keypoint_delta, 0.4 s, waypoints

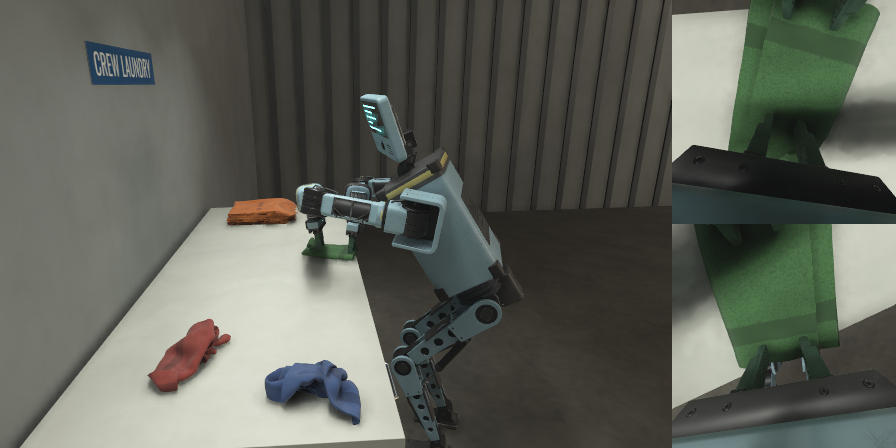R 51 660 1783, -14 99 -2, 22 5 97, 43. L -78 650 1815, 14 99 2, -22 5 -97, 31. Base. Camera 1489, -1 29 96, 100 2 0

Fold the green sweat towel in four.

R500502500499500496501501504 L497502502
